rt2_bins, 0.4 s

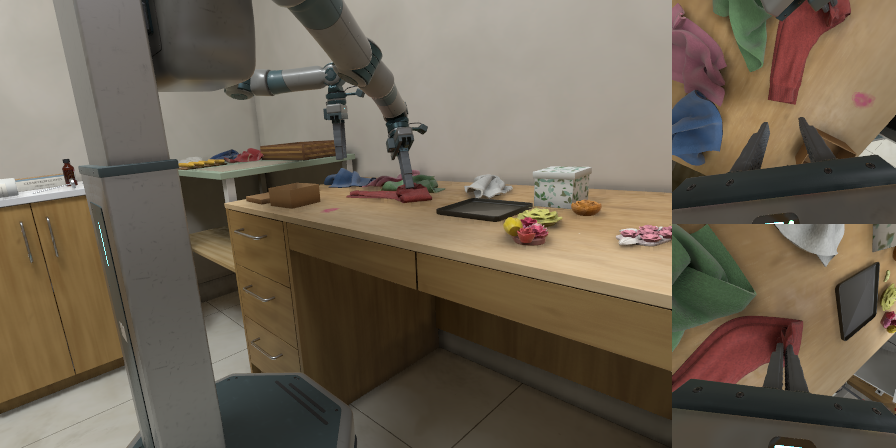R 643 -16 774, -27 -41 -87, -47 -73 49, 5. L 595 236 872, 0 0 -100, -77 -64 0, 54. Base. Camera -282 -832 962, 60 77 -23, 77 -63 -9

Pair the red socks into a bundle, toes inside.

0 129 129 126 133 125 129 255 128 128 128 128 128 128 147 128 128 128
